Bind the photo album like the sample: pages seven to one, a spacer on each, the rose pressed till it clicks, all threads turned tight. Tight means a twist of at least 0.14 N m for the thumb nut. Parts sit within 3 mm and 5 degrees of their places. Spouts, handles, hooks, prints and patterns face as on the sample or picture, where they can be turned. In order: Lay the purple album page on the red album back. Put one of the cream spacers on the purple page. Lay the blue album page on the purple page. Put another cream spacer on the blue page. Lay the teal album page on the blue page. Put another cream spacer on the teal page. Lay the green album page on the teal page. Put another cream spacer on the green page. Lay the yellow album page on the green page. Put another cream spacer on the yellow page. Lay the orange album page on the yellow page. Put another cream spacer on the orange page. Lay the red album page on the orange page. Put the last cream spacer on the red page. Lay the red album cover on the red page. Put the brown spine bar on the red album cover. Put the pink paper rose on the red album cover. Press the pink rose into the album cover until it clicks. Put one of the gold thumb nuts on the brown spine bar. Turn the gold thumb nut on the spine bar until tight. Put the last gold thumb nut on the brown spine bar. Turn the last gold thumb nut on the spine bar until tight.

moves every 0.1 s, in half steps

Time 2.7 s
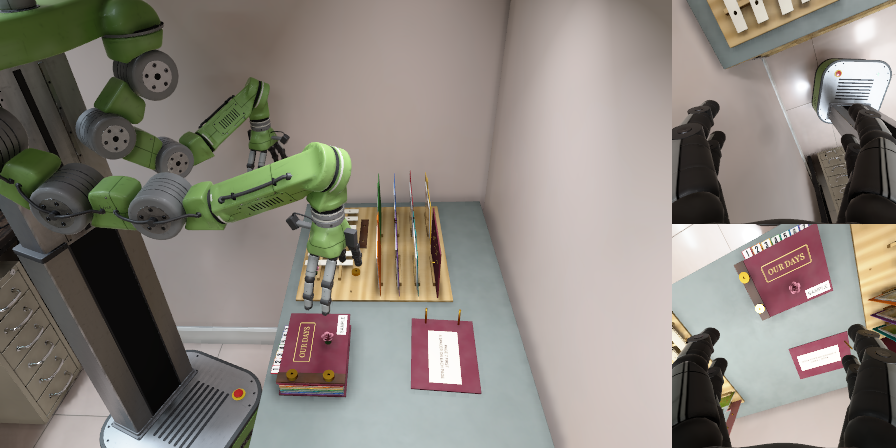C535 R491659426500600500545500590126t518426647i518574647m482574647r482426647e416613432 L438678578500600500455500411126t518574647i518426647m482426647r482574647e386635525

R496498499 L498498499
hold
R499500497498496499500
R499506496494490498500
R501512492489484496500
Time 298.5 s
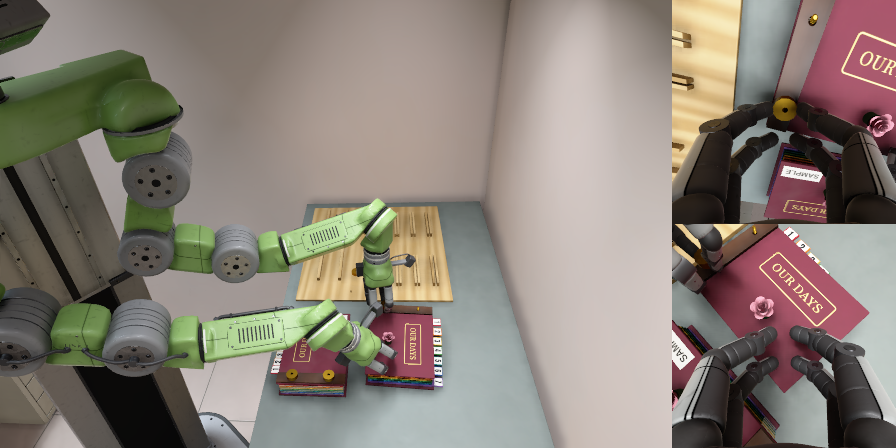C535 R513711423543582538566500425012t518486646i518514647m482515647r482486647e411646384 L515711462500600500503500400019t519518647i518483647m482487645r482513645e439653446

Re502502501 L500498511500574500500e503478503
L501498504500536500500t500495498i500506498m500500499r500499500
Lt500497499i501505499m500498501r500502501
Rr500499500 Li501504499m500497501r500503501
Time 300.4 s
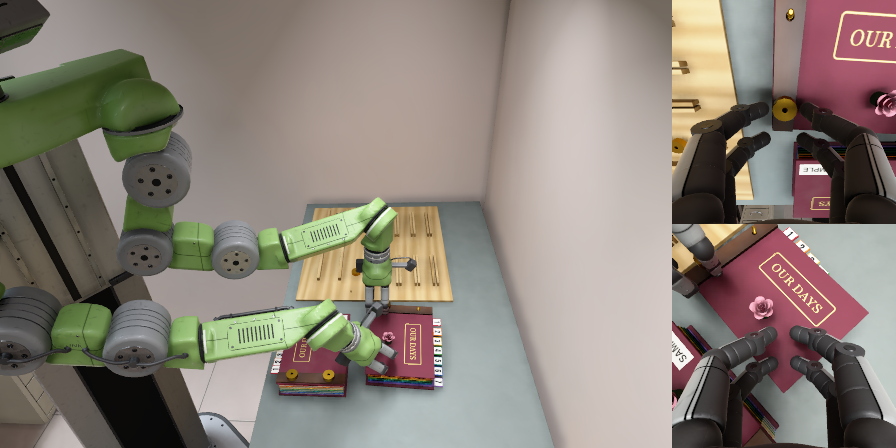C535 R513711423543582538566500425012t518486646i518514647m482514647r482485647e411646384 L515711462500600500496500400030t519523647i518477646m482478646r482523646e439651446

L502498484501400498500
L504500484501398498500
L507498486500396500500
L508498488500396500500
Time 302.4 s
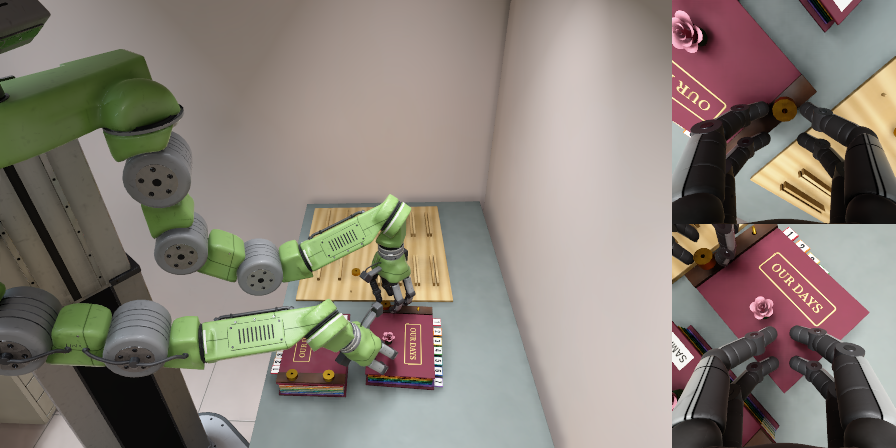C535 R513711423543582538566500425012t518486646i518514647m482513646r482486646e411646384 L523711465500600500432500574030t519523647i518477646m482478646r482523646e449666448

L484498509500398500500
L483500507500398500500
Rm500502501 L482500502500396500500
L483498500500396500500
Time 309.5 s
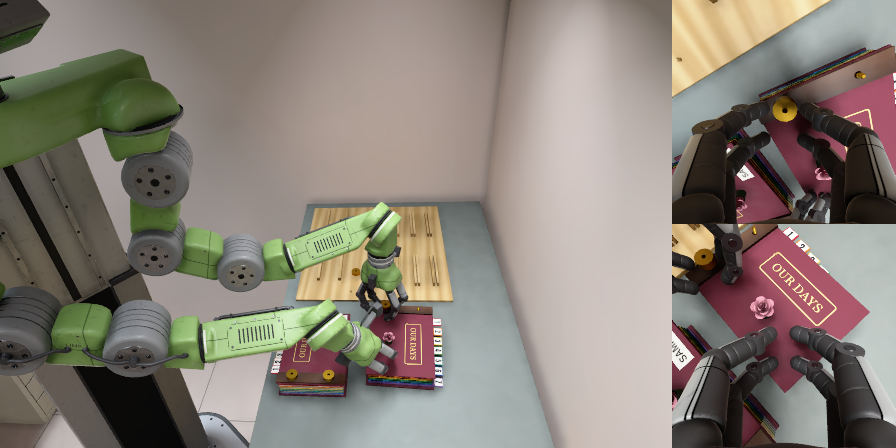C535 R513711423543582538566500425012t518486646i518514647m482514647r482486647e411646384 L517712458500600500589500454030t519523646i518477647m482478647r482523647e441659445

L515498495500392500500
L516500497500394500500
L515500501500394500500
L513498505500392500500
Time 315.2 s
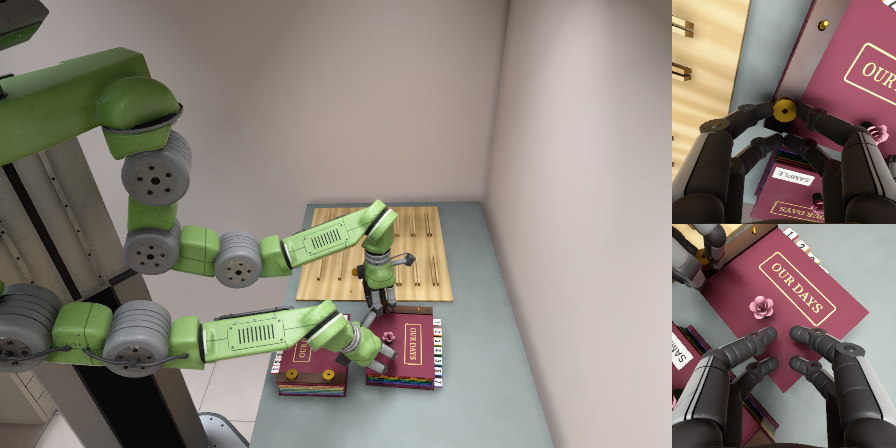C535 R513711422543582538566500425012t518486646i518514647m482513646r482486646e411647384 L515712461500600500514500401018t518518646i518483647m482493644r482507644e439656446

Rm500500501 L499498515500594500500i501510497
Re502502501 L499498508500558500500t500495498i501509497m500499500e505482504
Rr500499500 Li501510497
Li501510496m500501500r500499500
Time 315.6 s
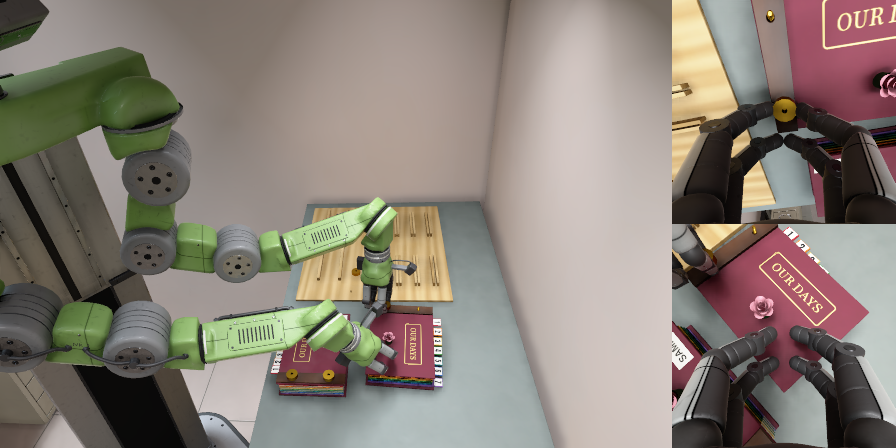C535 R513711422543582538566500425012t518486646i518514647m482513647r482487647e411647384 L515712463500600500469500405019t518518646i518483647m482492644r482508644e440653446

Rm500501500r500499500 Lt500494498i501511496
Lt500495498i501509497
Lt500498500i500503500
Lt500501500i500499500m500499500r500501500
Rr500499501 Lt500502500i500499500m500498500r500502500
Rm500502501 Lt500502500i500498500m500497500r500503500
Lt500503500i500498500m500496500r500504500
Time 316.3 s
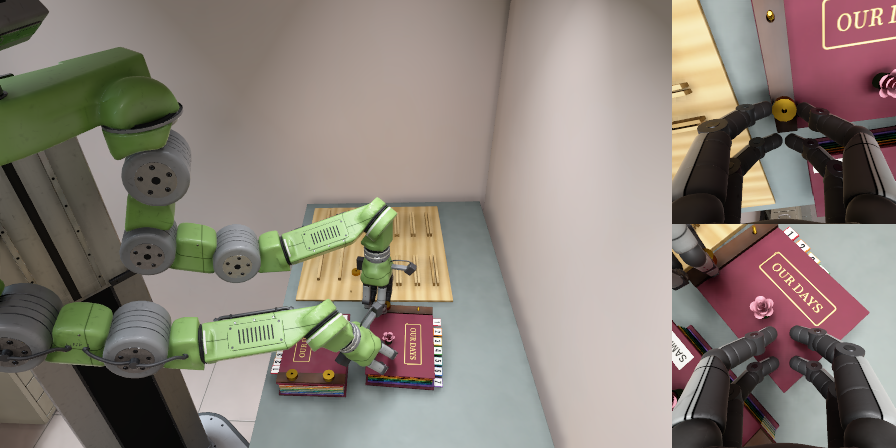C535 R513711423543582538566500425012t518486646i518514647m482513646r482487646e411647384 L515712463500600500469500405023t518520646i518481647m482491644r482510644e439654446

Rr500498501 Lt500504500i500495500m500492501r500508501
Lt500503500i500496499m500490502r500510502
Lt500501500m500490502r500509502
Lm500493502r500507502
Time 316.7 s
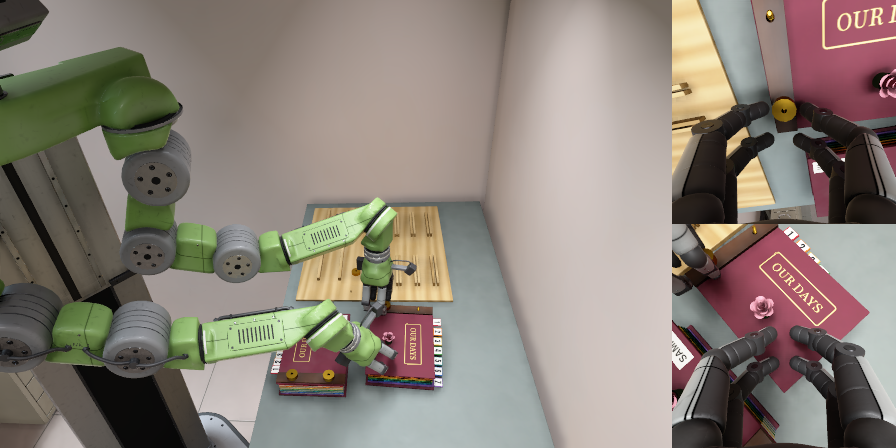C535 R513711423543582538566500425012t518486646i518514647m482513646r482487646e411647384 L515712463500600500469500405030t518523647i518477647m482481645r482519646e439654446

Rm500502501 L498498499500496500500m500495501
L497498497500474500500r500503501
Rr500497501 L496498492500446500500i500501500
L498498487500418500500
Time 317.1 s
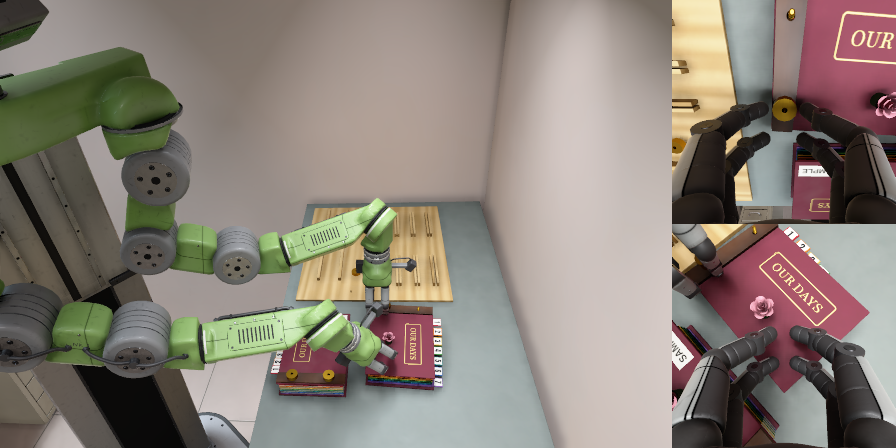C535 R513711423543582538566500425012t518486646i518514647m482513646r482487646e411647384 L515712462500600500498500400030t518523647i518477646m482477646r482522647e439654446

Rm500503501 L502498484500400500500
L504498484500394500500
L505500485500394500500
L509498486500392500500
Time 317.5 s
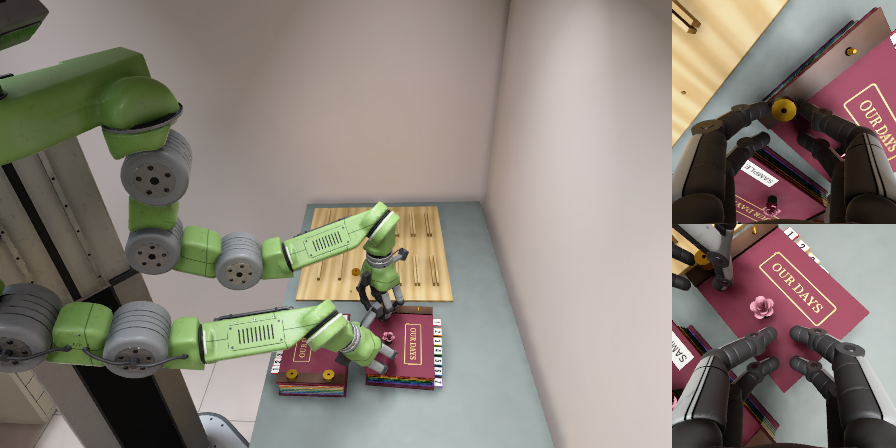C535 R513711423543582538566500425012t518486646i518514647m482514646r482487646e411647384 L516712458500600500570500429029t518523647i518477646m482477646r482523647e440658445

L512498491500392500500
Rr500496501 L513498494500392500500
L515500495501392498500
L515498499501392498500
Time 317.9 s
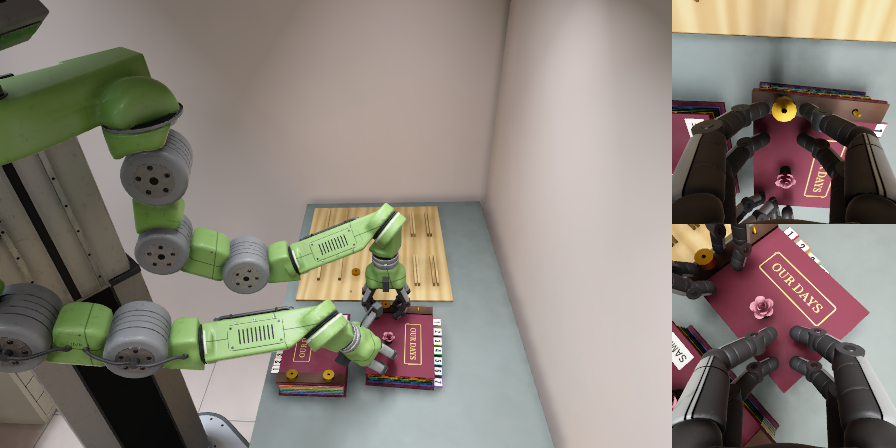C535 R513711423543582538566500425012t518486646i518514647m482513646r482486646e411647384 L520712457500600500600500503029t518523647i518477646m482477646r482523647e444661445

Rm500504502r500496502 L514498503500392500500
L512498507498392499500
L511498510500392500500
L509498512500394500500
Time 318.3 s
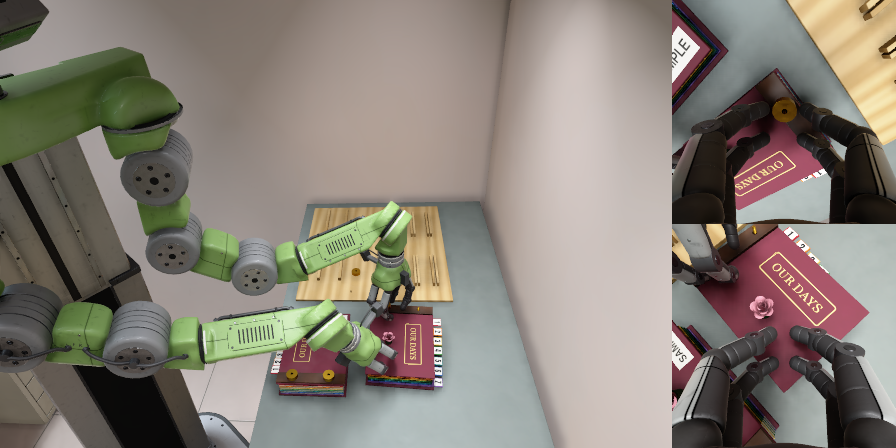C535 R513711423543582538566500425012t518486646i518514647m482513647r482486647e411647384 L523712459500600500566500575029t518523647i518477646m482477646r482523647e447663446

L508498513500392500500
L505500517500392500500
Rm500505502 L500498517500392500500
L496498516500392500500
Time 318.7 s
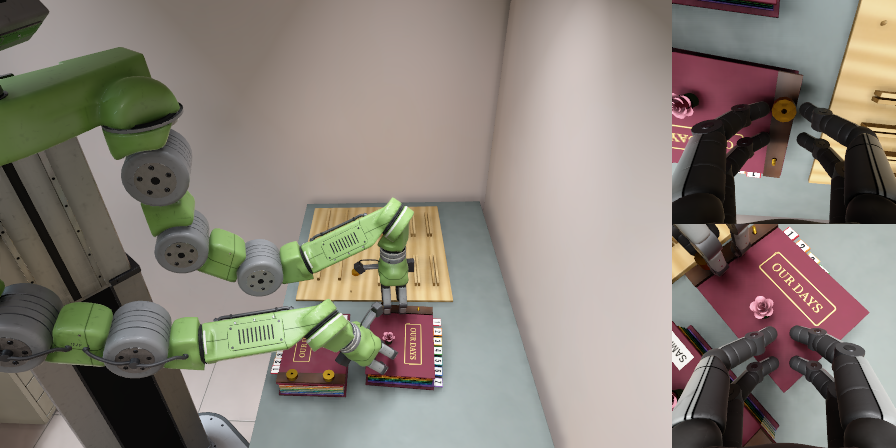C535 R513711423543582538566500425012t518486646i518514647m482513647r482486647e411647384 L524712462500600500490500599029t518523647i518477646m482477646r482523647e450665447

L495498515500394500500
L492498516500394500500
L487500512500392500500
Rr500495502 L486500510500392500500
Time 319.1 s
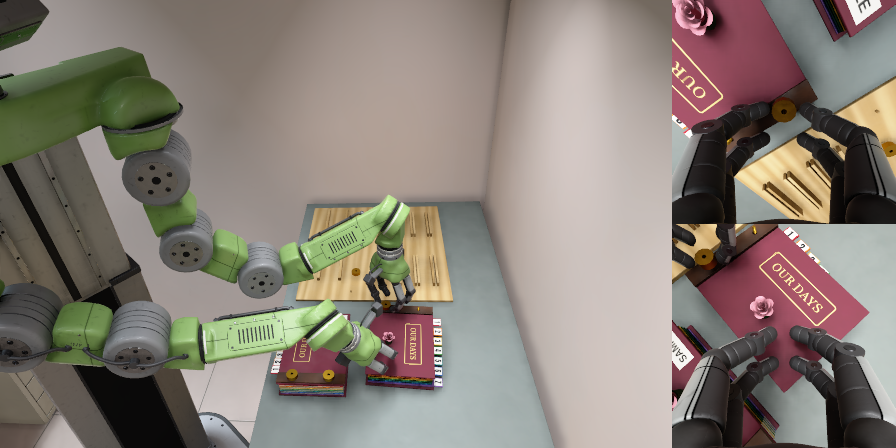C535 R513711423543582538566500425012t518486646i518514647m482513647r482486647e411647384 L522712465500600500420500560029t518523647i518477646m482477646r482523647e449668448

L485498507500392500500
Rm500506502 L483498507500392500500
L480498501500394500500
L482498498500398500500
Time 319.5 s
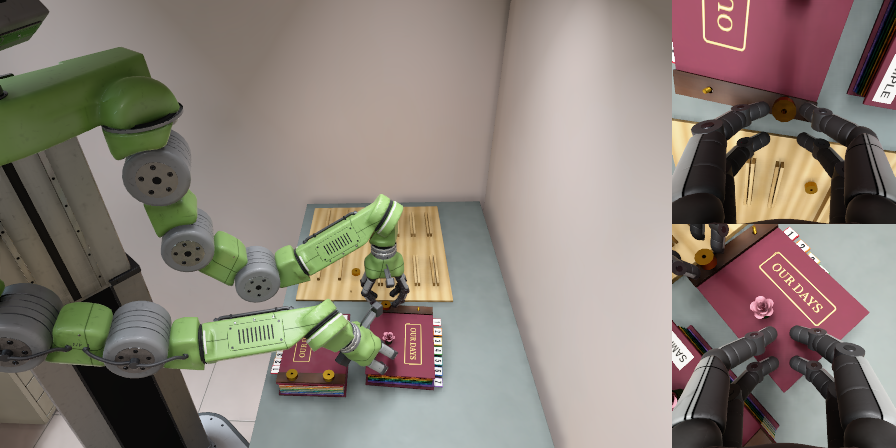C535 R513711423543582538566500425012t518486646i518514647m482514647r482486647e411647384 L519712466500600500401500484029t518523647i518477646m482477646r482523647e447670449

L484500496500408500500
L490500499500444500500
Rm500506501r500495501 L496498499500480500500
L498498499
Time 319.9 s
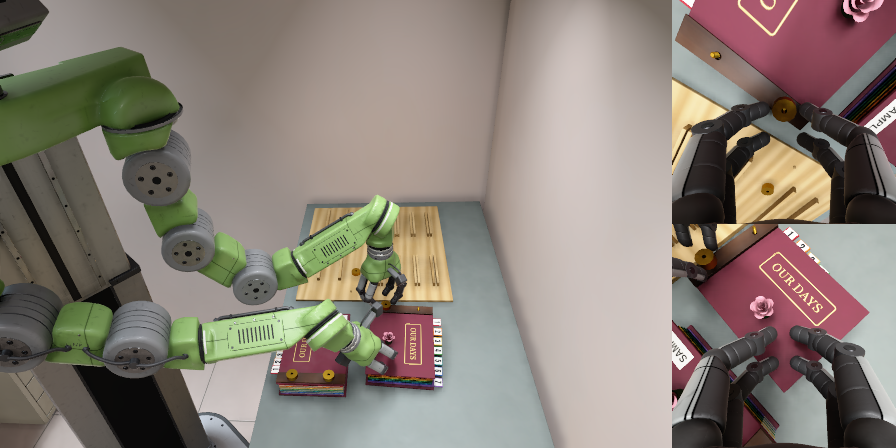C535 R513711423543582538566500425012t518486646i518514647m482514646r482486646e411647384 L517712466500600500413500451029t518523647i518477646m482477646r482523647e445672448

hold
Lt500497500i500502500m500502500r500497500
Rm500505502r500495502 L498498499500496500500t500495500i500504500m500504500r500495500
L498498499500492500500t500495500i500504500r500495500
Rm500504502 L497498501t500495500i500504500m500504500r500495500
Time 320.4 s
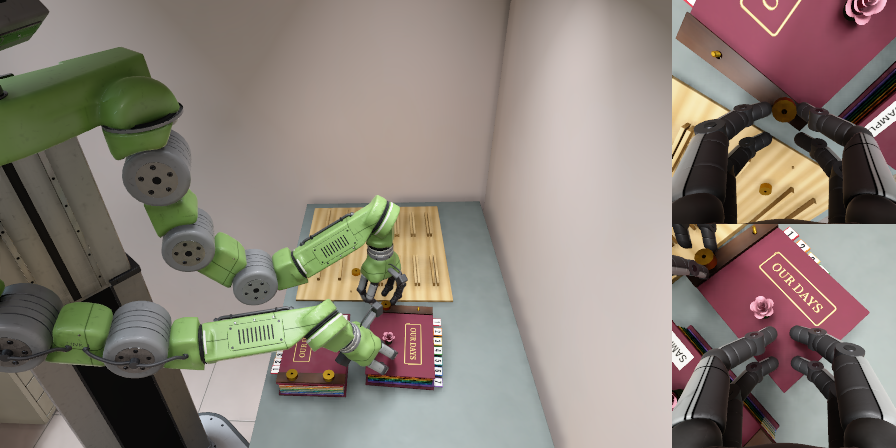C535 R513711423543582538566500425012t518486646i518514647m482515646r482486646e411647384 L517712465500600500414500448022t518519647i518480646m482480646r482519647e445672448

L497498501t500499500i500504500m500504500
Lt500497499i500503499r500496499
L499498502500504500500t500491496i500512495m500511496r500488495
L501498503500526500500t500485493i500520491m500518492r500481491
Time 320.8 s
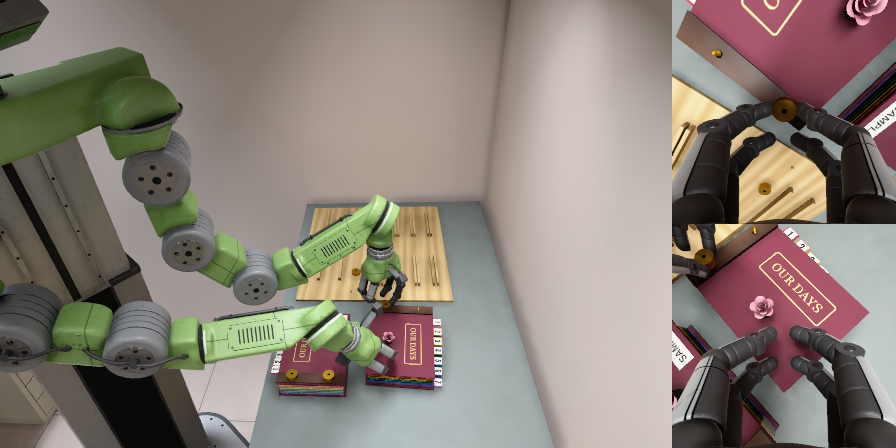C535 R513711423543582538566500425012t518486646i518514647m482515647r482485647e411647384 L517712466500600500414500449019t519518647i518482646m482485646r482513646e445672448

Rm500503502r500496502 L505498504500554500500t500485494
L511498504500582500500i500519493m500510496r500490496
L515496501500600500500t500487495i500518493m500506498r500493498
L515498499500608500500r500494498
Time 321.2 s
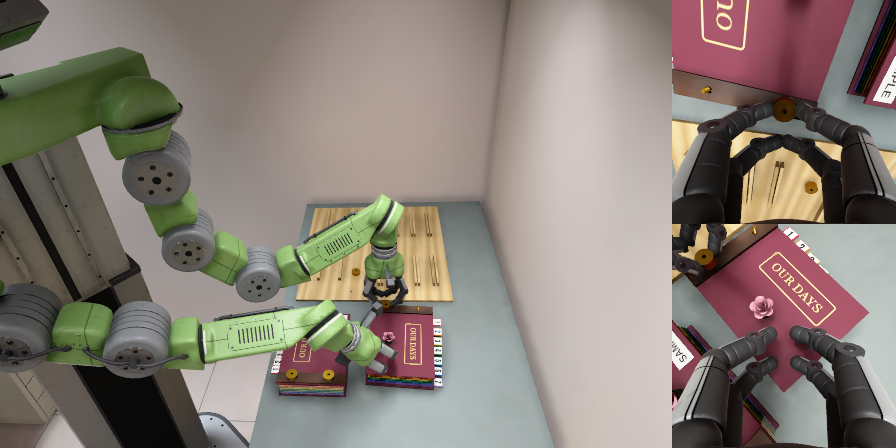C535 R513711422543582538566500425012t518486646i518514647m482514647r482485647e411647384 L520712466500600500400500503017t519517646i518483646m482493642r482505642e448670449

Rr500497501 L515498495498610499500t500488496i500516494m500505498r500495498
L513496492499608497500t500489496i500515494m500504498r500496498
Rm500503501 L510498489501608498500t500490496i500514495m500503499r500498499
L509498486500608500500t500490497i500512496m500502500r500499500
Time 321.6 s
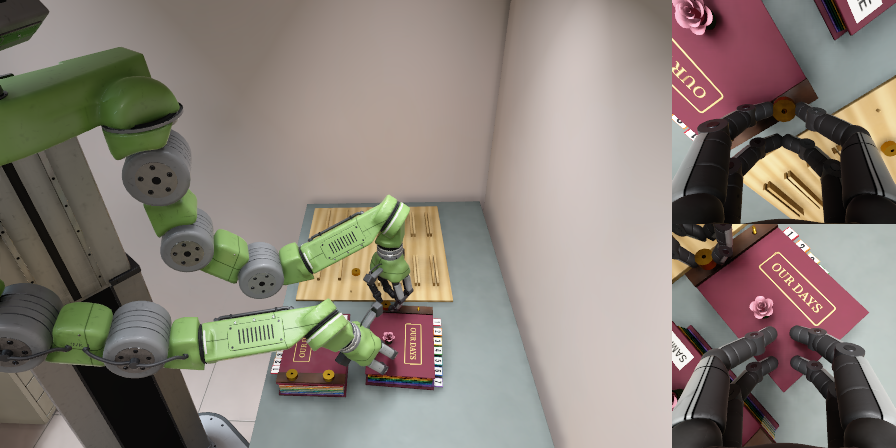C535 R513711422543582538566500425012t518486646i518514647m482514647r482485647e411647384 L523712465500600500435500576018t519517646i518483646m482492643r482505642e449668448

L506498483500610500500t499491497i500511496m500501500r500499500
L502498484500608500500i500511497r500499500
L498498482500608500500t499492497i500510497m500499500r500501500
L495498483500608500500t500493497i500508497m500498500r500502500
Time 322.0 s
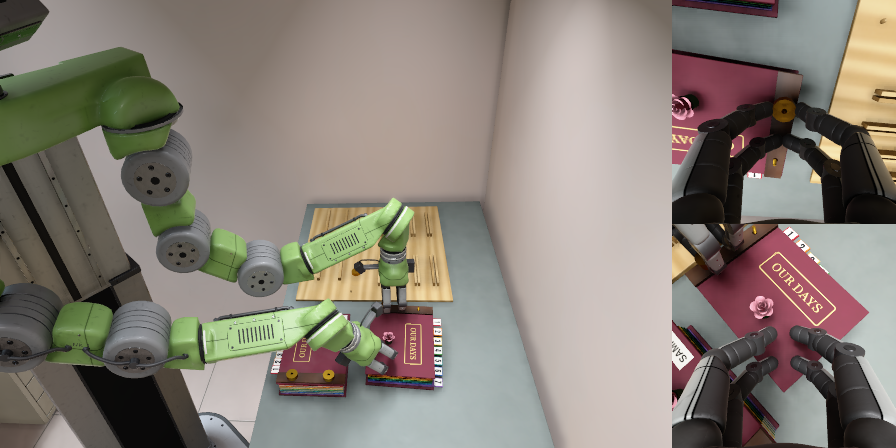C535 R513711423543582538566500425012t518486646i518514647m482514647r482485647e411647384 L524712461500600500512500599018t518517647i518483646m482492643r482506643e450665447

Rr500498501 L493498485500608500500t500494498i500507498m500497501r500503501
L488498485498608499500
Rm500503500 L486498486498608499500t500493497i500509497m500499500r500500501
L484498490500610500500m500501500r500499500
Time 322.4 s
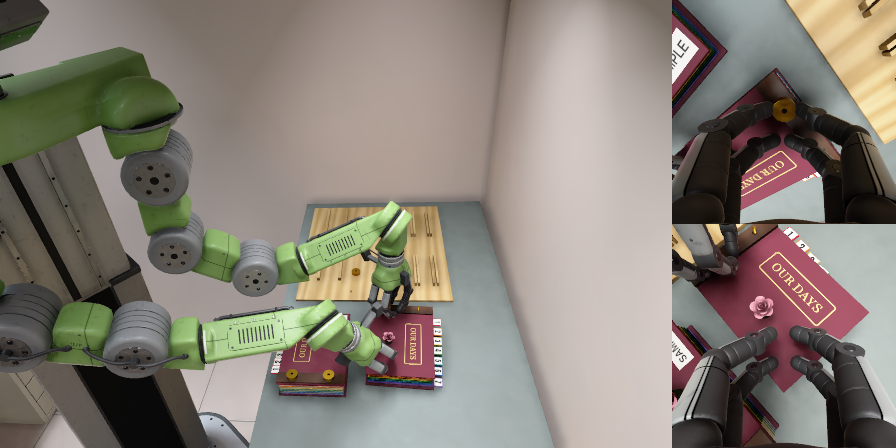C535 R513711423543582538566500425012t518486646i518514647m482515647r482486647e411647384 L522712458500600500581500559019t518517647i518482646m482489644r482508644e447664446

Rm500502500r500498500 L483498494500610500500
L482498496500608500500
Rm500501501 L481498500501608498500t500492497i500510496m500502499r500498499
L482498504501608498500
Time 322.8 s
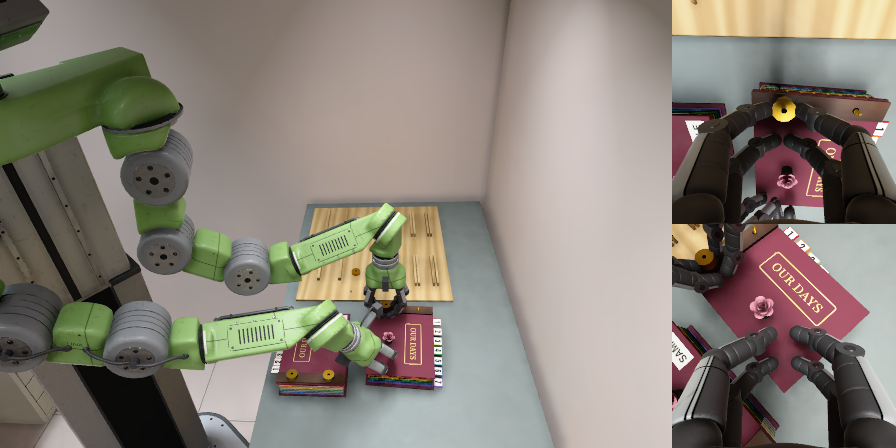C535 R513711423543582538566500425012t518486646i518514647m482515646r482485646e411647384 L519712457500600500598500480018t519517646i518482646m482490644r482507644e443662445

Rm500501501r500498501 L483498507500608500500
L483498511500610500500i500511496
Rm500501501 L486498514500610500500r500499499
Rr500499501 L490498516500608500500t500491497
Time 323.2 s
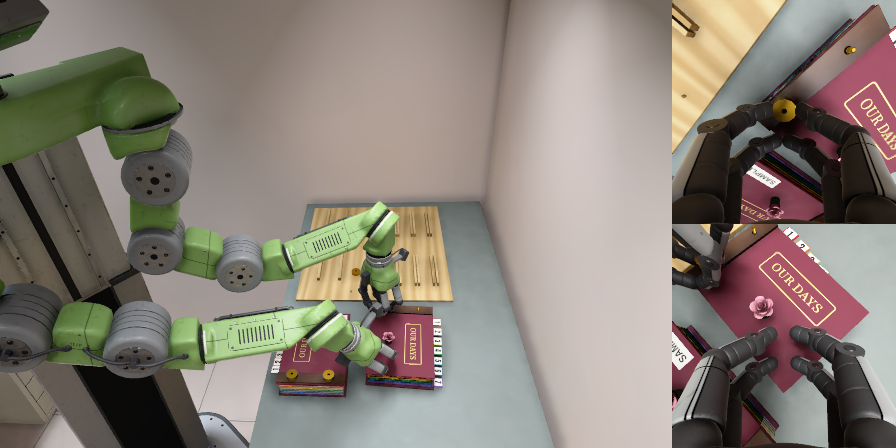C535 R513711422543582538566500425012t518486646i518514647m482515646r482485646e411647384 L516712459500600500552500415018t519517646i518482646m482491643r482506643e440659445

L492498516500608500500i500512496m500502499
Rm500501501 L496498516501604498500r500498499
L499498515501594498500
L499498510500558500500
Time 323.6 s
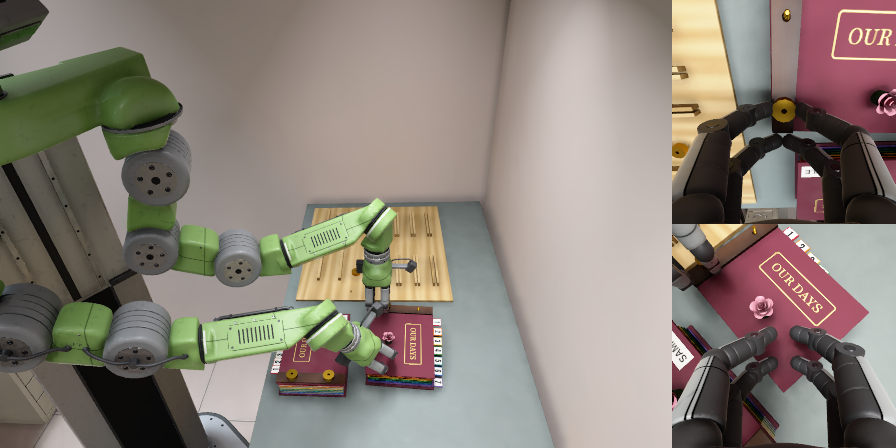C535 R513711423543582538566500425012t518486646i518514647m482515647r482485647e411647384 L515712463500600500478500403018t519517646i518483646m482492643r482506643e440656446

Rr500500501 L499498504500520500500
Li500511496m500501500r500499500
Rm500500501 L498498499
Lt500494498i500508497r500499500
Lt500498500i500503500m500501500r500499500
Lt500501500i500499500m500499500r500501500
Lt500501500i500499500
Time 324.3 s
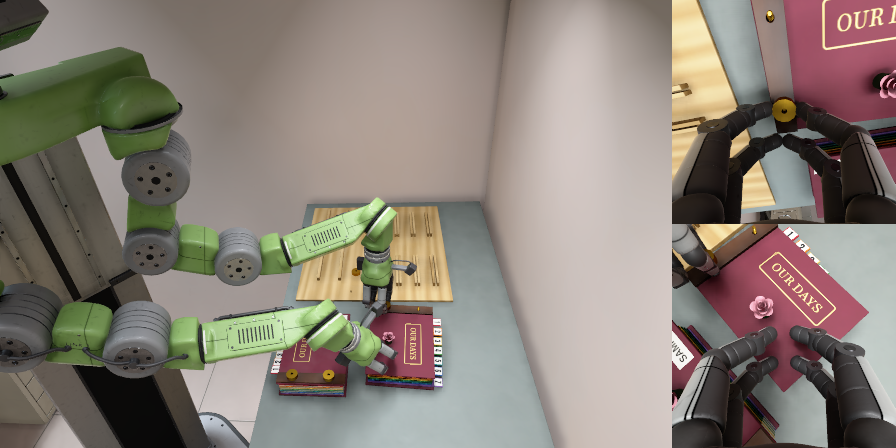C535 R513711422543582538566500425012t518486646i518514647m482514647r482485647e411647384 L515712463500600500469500405021t519518647i518481647m482491643r482506643e440656446

Lt500502500i500498500m500498500r500502500
Rm500500499 Lt500502500i500498500m500497500r500503500
Rr500500499 Lt500505500i500495500m500493501r500508501
Lt500503500i500497500m500491502r500512502
Lm500491503r500512503
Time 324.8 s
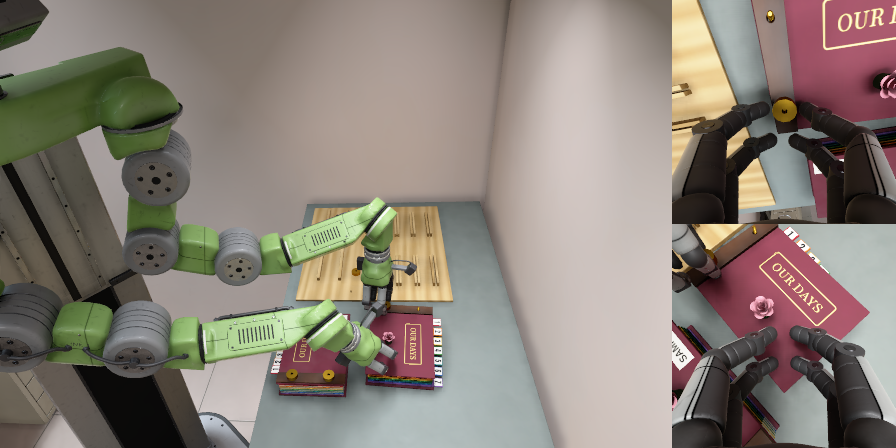C535 R513711423543582538566500425012t518486646i518514647m482514646r482486646e411647384 L515712463500600500469500405029t519523647i518477647m482484645r482515644e440656446

Lm500493502r500509502
L498498499500496500500m500495502
Rm500500501r500501501 L498498495500472500500r500503501
L497498490500444500500
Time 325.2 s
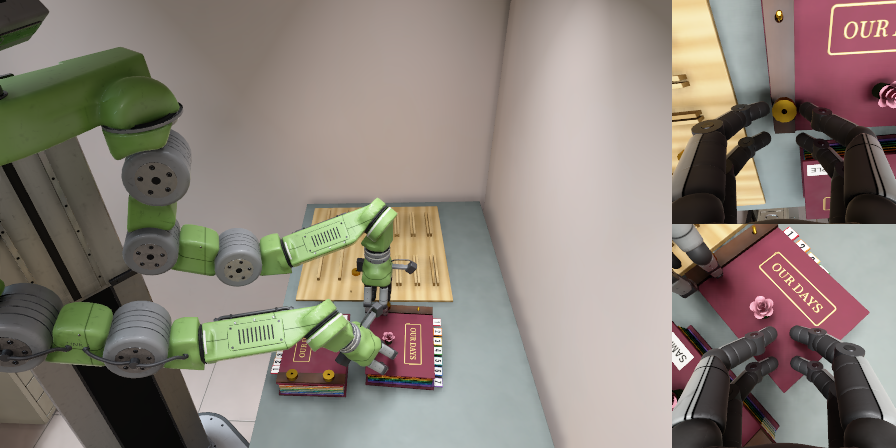C535 R513711423543582538566500425012t518486646i518514647m482514646r482486646e411647384 L515712462500600500484500401029t519523647i518477647m482478647r482522646e440656446

Rm500499501e502502501 L496498488500418500500m500499500e499496497
L499500485500400500500
L504500484500392500500
L507498486500390500500
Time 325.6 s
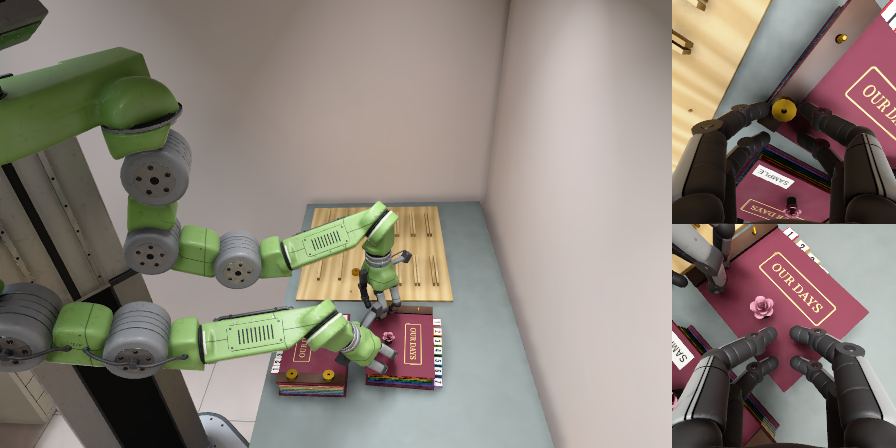C535 R513711423543582538566500425012t518486646i518514647m482514647r482486647e411647384 L516712459500600500556500417029t519523647i518477647m482477647r482523647e440657445

L511498487500390500500
L512498490500390500500
L513498494500390500500
L514498497500390500500
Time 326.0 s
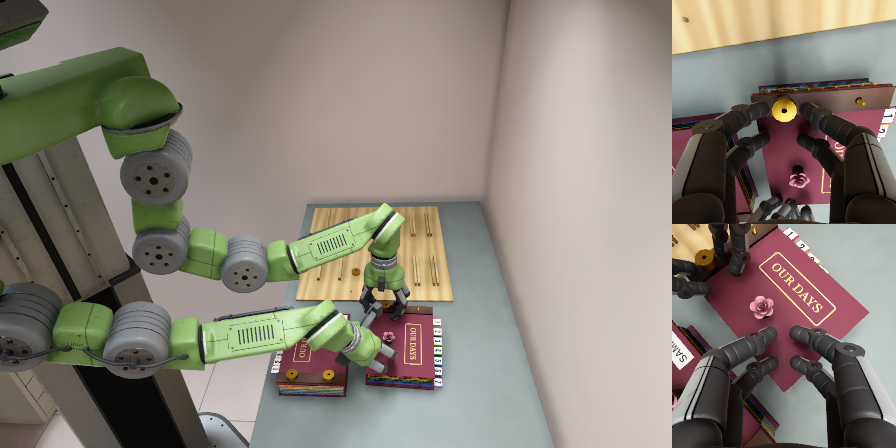C535 R513711423543582538566500425012t518486646i518514647m482514647r482486647e411647384 L519712457500600500599500486029t519523647i518477647m482477647r482523647e443660445

L515498499500392500500
L514500503500392500500
L514498507500390500500
Rm500499500 L513498511500390500500
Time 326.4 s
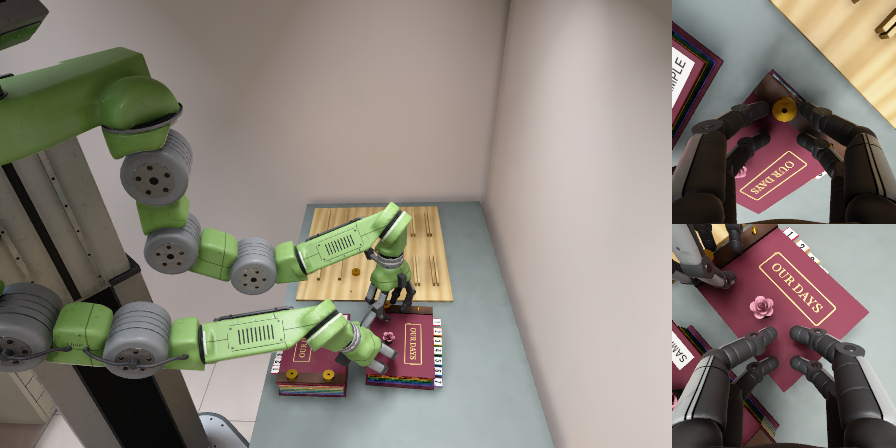C535 R513711423543582538566500425012t518486646i518514647m482514647r482486647e411647384 L522712458500600500577500564029t519523647i518477647m482477647r482523647e447662446

L510498514501390498500
Rr500501500 L505498515501390498500
Rr500501499 L503498516500390500500
Rm500499499 L500498517500390500500
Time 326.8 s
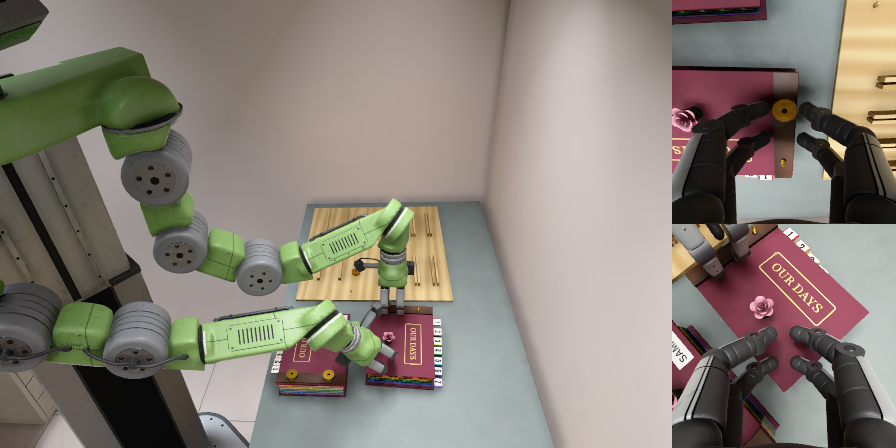C535 R513711422543582538566500425012t518486646i518514647m482514647r482486647e411647384 L524712462500600500505500600029t519523647i518477647m482477647r482523647e449665447

L496498516500396500500
L493500512500406500500
L495498509500442500500
hold
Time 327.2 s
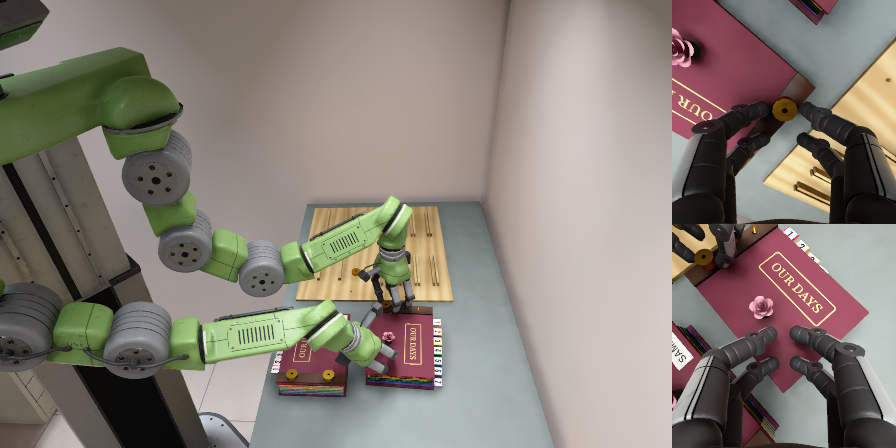C535 R513711423543582538566500425012t518486646i518514647m482514646r482487646e411647384 L523712464500600500451500587029t519523647i518477647m482477647r482523647e450666448

Rm500500501
Rr500500501
Lt500496500i500503500m500503500r500497500
L497500501500498500500t500494500i500508500m500509500r500492500
Rr500499501 Lt500494500i500511500m500510500r500490500
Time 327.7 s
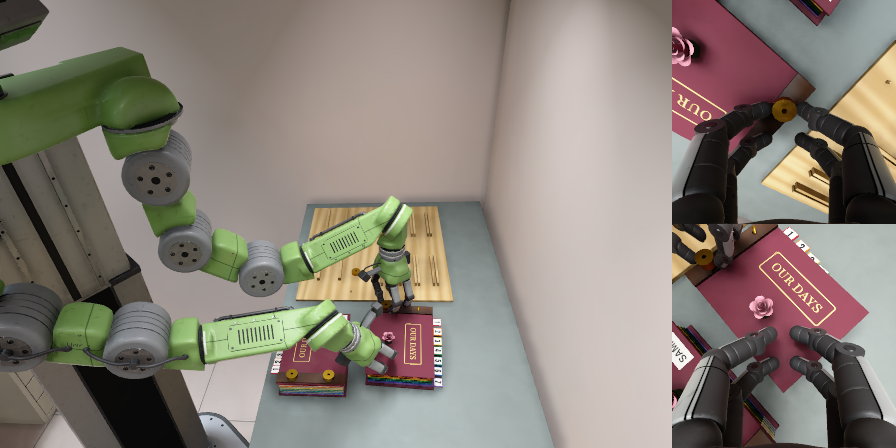C535 R513711423543582538566500425012t518486646i518514647m482514646r482487646e411647384 L523712464500600500451500587021t519519647i518481647m482482647r482519647e450666448

Lt500494500i500505500m500506500r500495500
L498498499t500499500i500500499m500505500r500495500
Lt500489496i500515494m500512495r500488495
L498498499500504500500t500480490i500528486m500524487r500476487
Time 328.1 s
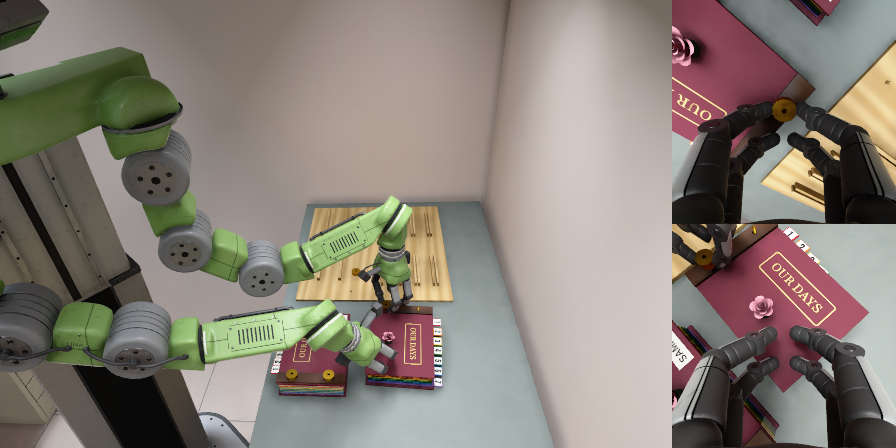C535 R513711423543582538566500425012t518486646i518514647m482514647r482487647e411647384 L523712464500600500451500587018t519517647i518483647m482492645r482509645e450666448

L499498496501526498500t500477489i500532484m500526485r500474485
L501498492501552498500t500479490i500529486m500518490r500482490
L500496487500578500500i500530486
Rm500501501r500498501 L499498485500598500500
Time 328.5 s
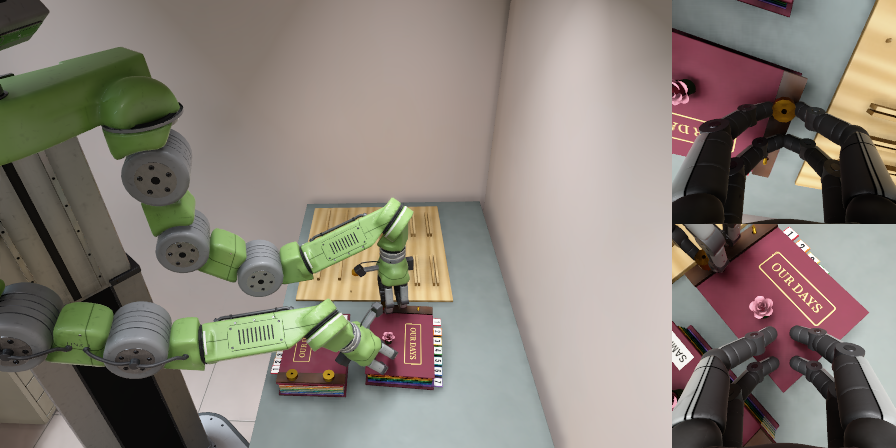C535 R513711423543582538566500425012t518486646i518514647m482514647r482487647e411647384 L524712462500600500495500600016t519516647i518483646m482495643r482505643e450666448

L498498482500606500500
L493496483500606500500
L490498486500606500500
L488498487500606500500
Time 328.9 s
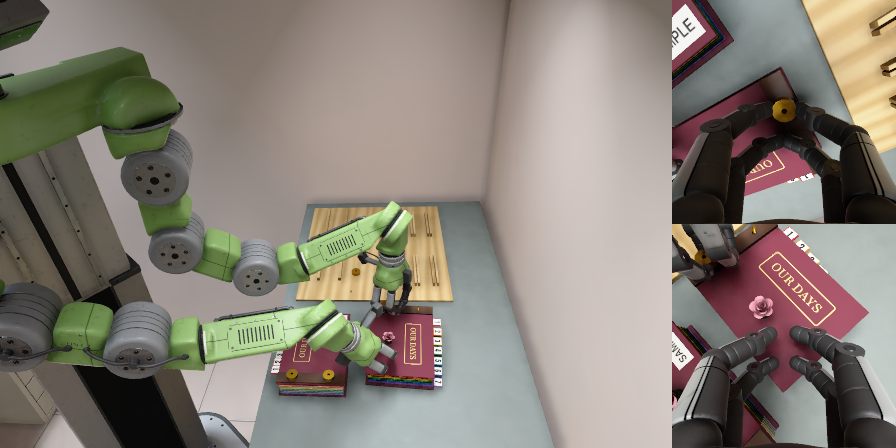C535 R513711423543582538566500425012t518486646i518514647m482513647r482486647e411647384 L523712459500600500569500573016t519516647i518483647m482495643r482505643e448664446

L485498488500606500500
Rm500502500r500498500 L484498492500606500500i500529486m500517491r500483491
L482498496500606500500
Rr500497500 L481498500500606500500
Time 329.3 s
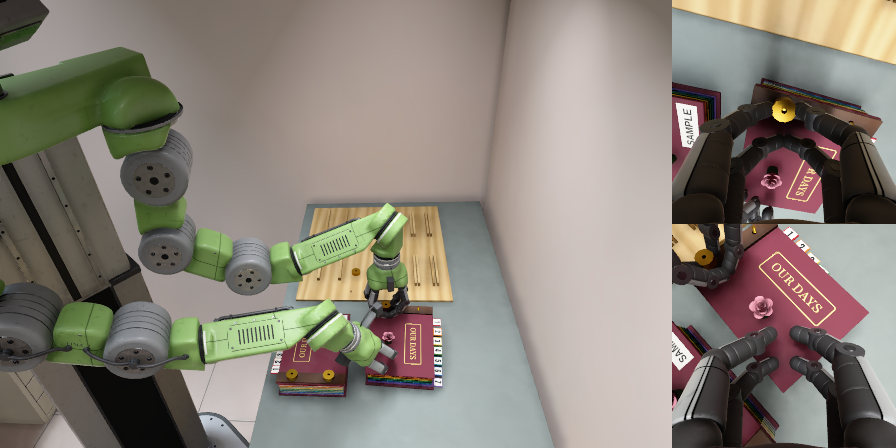C535 R513711423543582538566500425012t518486646i518514647m482514646r482486646e411647384 L519712457500600500600500501016t519516647i518483647m482495643r482505643e444662445

L480498501500606500500
Rm500502501 L482498504500606500500
Rr500498501 L484498509500602500500
Rr500498502 L486498510500594500500
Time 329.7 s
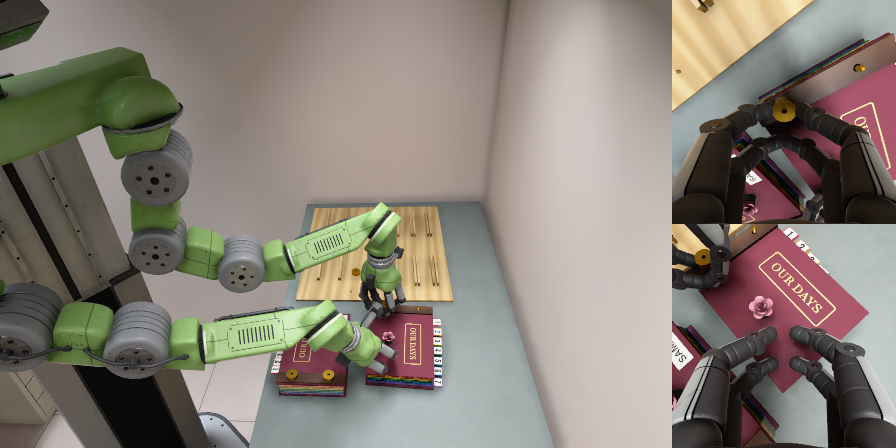C535 R513711423543582538566500425012t518486646i518514647m482513646r482486646e411647384 L516712458500600500572500430016t519516647i518483647m482495643r482505643e441660445

L490496509500572500500
Rm500503502 L494498506500552500500
L495498507501542498500
L495498507501542498500t499480491i501528487r500484492
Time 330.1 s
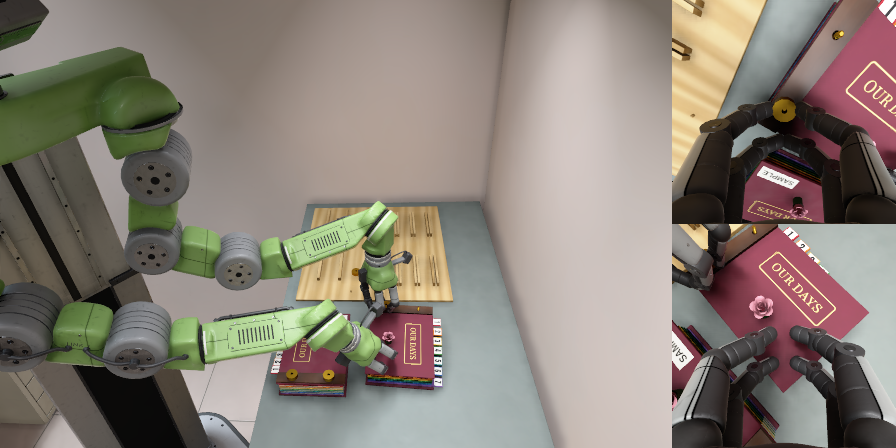C535 R513711423543582538566500425012t518486646i518514647m482514647r482487647e411647384 L515712460500600500538500408017t520516647i518483647m482495643r482505643e440658445

L496498505500542500500
Rr500497501 L496498505500540500500
L497498508500540500500
L497498508500540500500
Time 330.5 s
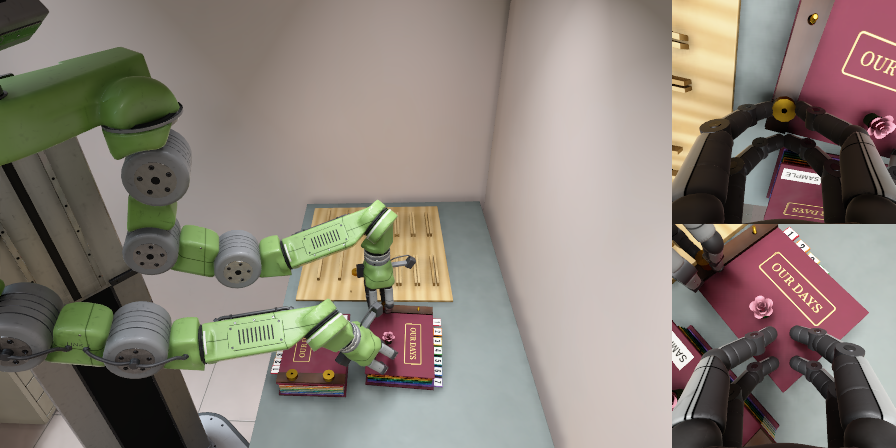C535 R513711423543582538566500425012t518486646i518514647m482514647r482486647e411647384 L515712461500600500509500400017t520516647i518483647m482495643r482506643e439657446

Re502502501 L499498504500526500500i501528487m500516492r500484492e502486501
Rr500496501 Li501528487
Li501528487
Rm500504501 Lt498481492i501528487r500485492
Lt499485494i501521491m500512494r500488494
Lt500495498i500508498m500504498r500496498
Lt500501500i500499500m500499500r500501500
Lt500501500i500499500m500499500r500501500
